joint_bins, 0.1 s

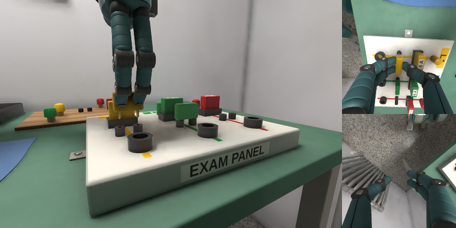R joints 150 98 -99 117 -64 95 139, 429 -305 161, -1 2 -100, 1 100 2, 34, tips 0 -26 145, 12 25 146, -12 25 147. L joints 118 69 -63 131 -73 95 132, 375 133 88, -1 1 -100, 75 66 0, 9, tips 0 13 145, 12 -12 146, -12 -13 146. Torso joints 328. Base. Head 14 12. Camera 179 23 103, 95 24 -20, 25 -97 0

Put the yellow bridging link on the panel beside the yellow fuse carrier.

128 128 128 128 128 128 128 69 128 128 128 128 128 128 128 128 128 127 128 128 128 127 128 127 0 128 128 128 128 128 128 128 128 128 128 128 128 128 128 128
